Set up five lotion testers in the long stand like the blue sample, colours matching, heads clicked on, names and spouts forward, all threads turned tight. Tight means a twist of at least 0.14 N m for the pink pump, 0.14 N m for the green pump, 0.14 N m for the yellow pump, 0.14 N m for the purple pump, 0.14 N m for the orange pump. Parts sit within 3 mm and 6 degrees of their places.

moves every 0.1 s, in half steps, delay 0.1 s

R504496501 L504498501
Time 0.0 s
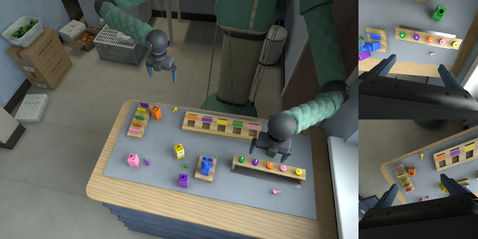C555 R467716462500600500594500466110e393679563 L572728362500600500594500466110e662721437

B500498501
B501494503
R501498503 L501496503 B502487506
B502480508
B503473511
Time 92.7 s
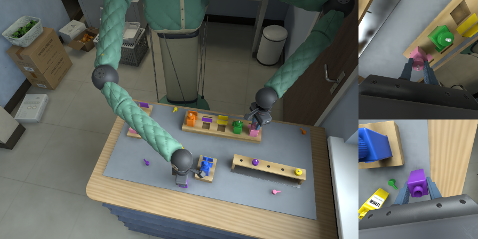C555 R488776358500600500486500401040e404695451 L578763420500600500470500595027e658657505

L499502502500594500500
R497494501 L499502502500608500500e490494481
R499480502 L499502502500614500500
R502460507 L499502502500614500500
R509440527e499490497 L499502502500612500500e490498481
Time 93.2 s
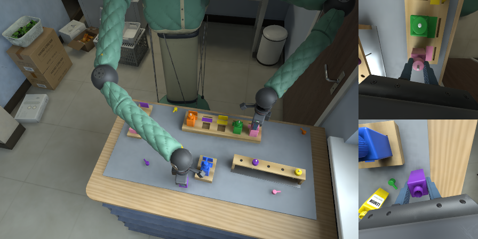C555 R487775358500600500486500401039e403695451 L578763420500600500551500586027e658655504

R519428552500502500500e487492500 L499502502498612499500
R529432581 L499502502498614499500
R539444602503504499500 L499502502498614499500
R545462615503504499500 L499500502500614500500e488500481
R548470618502504501500 L499500502500614500500
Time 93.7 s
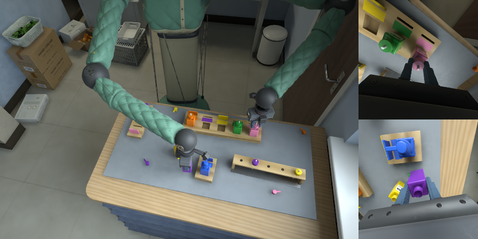C555 R494760373500600499484499401039e393693452 L578763420500600500600500501027e658654504

R547476620502504501500 L497500501500614500500e487494478
R545474619 L497500501498614499500
R547474620501504498500 L497500501498614499500
R547474620 L497500501498614499500e488498481
R546484617502504501500 L497500501498612499500
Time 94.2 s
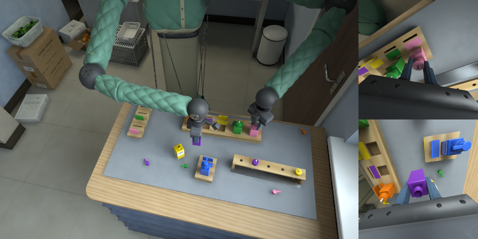C555 R506753404500600499481499402039e389696454 L578763420500600500550500414027e657652503

R543496614502504501500 L497500501500614500500e488498481
R539518600 L497500501500614500500
R530540580500502500500 L497500501498614499500e489498483
R519558552e523546517 L497500501498614499500
R508564529501502498500 L497500501498616499500e489494483
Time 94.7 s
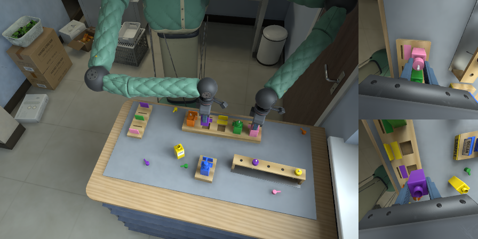C555 R516754429500600499479499402039e393702456 L578763420500600500462500407027e656650501

R501550513 L497500501500612500500
R499530504 L497500501500612500500
R497516503 L497500501499614502500e492496486
L499500504497610501500
L499498502498594499500
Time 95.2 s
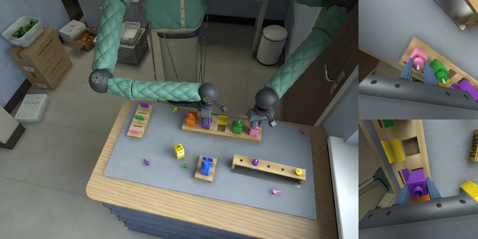C555 R518768434500600500477500403039e394709459 L578764420500600500400500497027e656648500

L499498502500572500500e489498483
L497498501500542500500
hold
hold
hold
